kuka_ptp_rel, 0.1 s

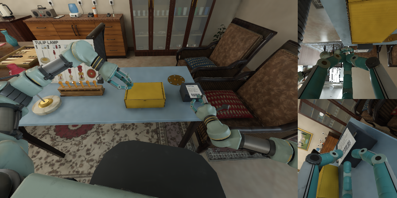R joints 55 53 -92 123 -9 -74 -61, 559 -205 75, 97 18 -17, -17 -3 -99, 22, tips 0 -19 146, 17 9 146, -17 9 147. L joints 74 56 -64 99 -87 84 49, 493 169 189, 5 -73 -68, 84 40 -36, 0, tips 0 5 145, 5 -7 147, -9 -4 147. Torso joints 264. Base. Head 9 47. Camera 90 3 543, 67 11 -73, 16 -99 -1

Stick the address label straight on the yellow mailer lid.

R: PTP_REL {A1 0.33, A2 -0.31, A3 -0.02, A4 -0.61, A5 0.14, A6 0.39, A7 -0.06}
R: GRIP(22.4)
